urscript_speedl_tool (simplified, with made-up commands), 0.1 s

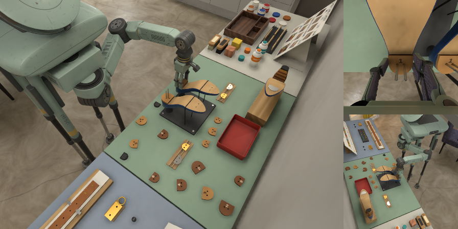R 56 807 785, 0 100 0, -58 0 -81, 59. Base. Camera 1732, 0 82 58, 100 0 0

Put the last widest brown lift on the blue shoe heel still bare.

speedl(in_tool([0.001, -0.002, 0.010, 0.00, 0.00, 0.00]), a=5)
rq_move(146)
set_base([0.000, 0.000, 0.00])
